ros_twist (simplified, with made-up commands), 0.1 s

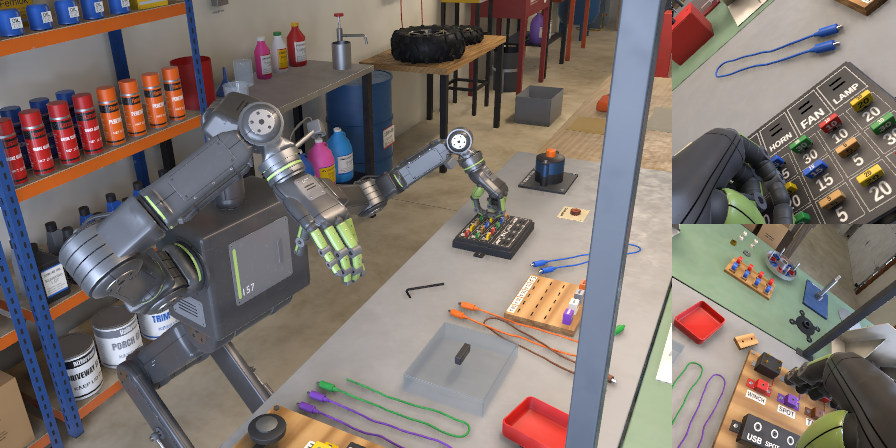R 418 -146 1185, 0 0 -100, 100 0 0, 96, tips 15 -12 123, 21 106 124, 4 106 125, -13 107 122, -28 104 102. L 255 655 893, -6 -3 -100, -99 -15 7, 0, tips 17 -38 104, 20 -50 104, 7 -44 67, -10 -42 60, -22 -41 54. Base. Camera 1031 -796 1676, -61 67 -44, 76 65 -5

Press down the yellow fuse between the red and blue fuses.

right_twist: {linear: {x: 0.000, y: 0.000, z: 0.000}, angular: {x: 0.00, y: 0.00, z: 0.00}}
right_gripper: {position: 0.096}
right_thumb: {thumb_x: 0.000, thumb_y: 0.000, thumb_z: 0.000}
right_index: {index_x: 0.000, index_y: 0.000, index_z: 0.000}
right_middle: {middle_x: 0.000, middle_y: 0.000, middle_z: 0.000}
right_ring: {ring_x: 0.000, ring_y: 0.000, ring_z: 0.000}
right_little: {little_x: 0.000, little_y: 0.000, little_z: 0.000}
left_twist: {linear: {x: 0.000, y: 0.000, z: 0.000}, angular: {x: 0.00, y: 0.00, z: 0.00}}
left_gripper: {position: 0.000}
left_thumb: {thumb_x: -0.007, thumb_y: 0.019, thumb_z: 0.009}
left_index: {index_x: -0.007, index_y: -0.019, index_z: 0.009}
left_middle: {middle_x: 0.000, middle_y: 0.000, middle_z: 0.000}
left_ring: {ring_x: 0.000, ring_y: 0.000, ring_z: 0.000}
left_little: {little_x: 0.000, little_y: 0.010, little_z: -0.004}
cmd_vel: {linear: {x: 0.000, y: 0.000}, angular: {z: 0.00}}
